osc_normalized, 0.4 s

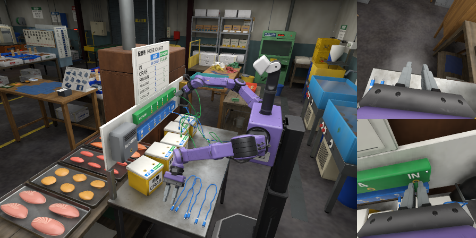R 693 -239 383, 80 0 -59, 0 -100 0, 12. L 403 567 157, 0 64 -77, 100 0 0, 28. Base. Camera 104 1255 929, 32 -84 -43, -93 -37 3

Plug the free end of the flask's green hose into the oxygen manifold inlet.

[0.057, 0.005, 0.008, 0.002, 0.192, 0.006, 1.00, 0.000, 0.000, 0.000, 0.000, 0.000, 0.000, 0.41, 0.000, 0.000, 0.000]
